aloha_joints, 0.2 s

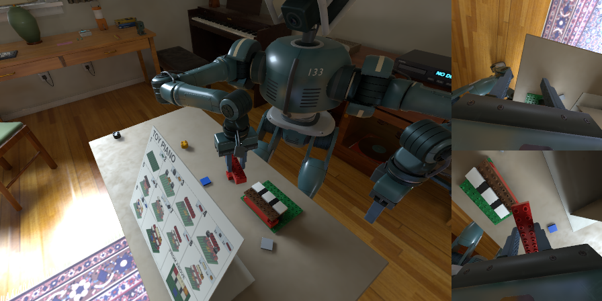R joints 90 25 -80 106 -88 100 34, 404 -56 147, 0 -1 -100, 73 -68 1, 30. L joints 105 72 -95 118 99 -97 -67, 380 316 162, 0 0 -100, 91 -40 0, 60. Torso joints 248. Base. Camera 820 175 633, -63 -40 -66, -51 86 -4
[1.838, 1.257, -1.650, 2.063, 1.723, -1.689, -1.176, 0.55, 1.564, 0.439, -1.397, 1.852, -1.528, 1.747, 0.592, 0.28, 0.248, 0.000, 0.000, 0.000]

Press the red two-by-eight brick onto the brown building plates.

[1.833, 1.259, -1.654, 2.065, 1.719, -1.683, -1.177, 0.55, 1.567, 0.249, -1.412, 1.674, -1.556, 1.730, 0.462, 0.16, 0.250, 0.000, 0.000, 0.000]
